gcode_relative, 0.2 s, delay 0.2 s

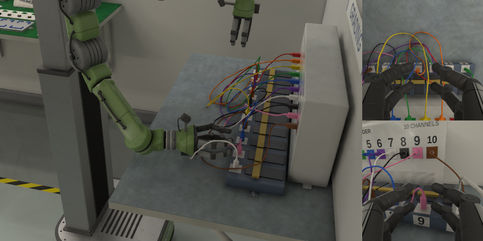R 473 -222 82, 97 24 0, 24 -97 1, 27, tips 19 -21 147, 18 22 147, -18 22 147, -18 -22 147. L 444 159 241, -4 0 -100, 3 100 -1, 28, tips 19 22 146, 18 -22 146, -18 -22 146, -18 22 146. Base. Camera 576 -1235 816, -19 81 -55, 97 25 2

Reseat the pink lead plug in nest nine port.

T1 G91 G1 X10.4 Y2.5 Z-3.0 A0.1 B0.3 C0.0 S27.4
